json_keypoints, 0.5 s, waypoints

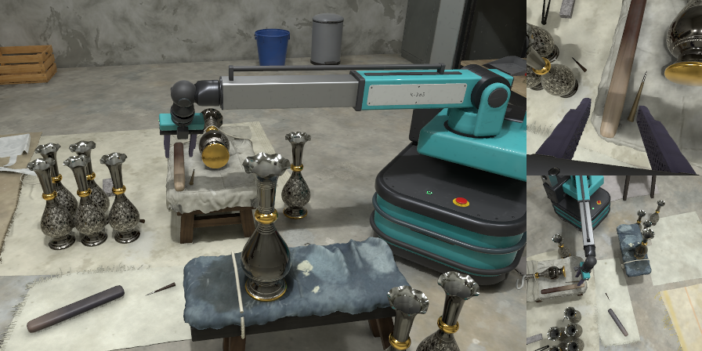R 606 -744 373, -22 -42 -88, -78 62 -9, 64. Camera 1515 261 1023, -70 -52 -48, -59 81 0
{"arm": {"points": [633.0, -694.6, 479.1, 639.0, -770.2, 377.2, 573.4, -718.6, 369.5]}}

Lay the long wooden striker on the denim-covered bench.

{"arm": {"points": [632.9, -694.6, 445.9, 638.9, -770.3, 344.0, 573.3, -718.7, 336.2]}}
